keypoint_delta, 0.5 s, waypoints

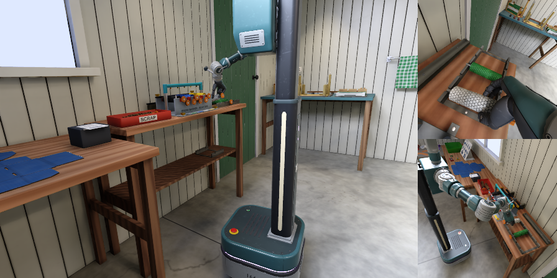R 40 122 1689, -34 94 6, 58 16 80, 34, tips 15 21 124, 24 71 125, 6 70 125, -10 41 57, -22 42 51. Base. Camera 1015, -1 25 97, 100 4 0

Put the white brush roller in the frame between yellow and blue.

R516448482513506520494497495t503541484i497479494m499480492r499502500l500500500
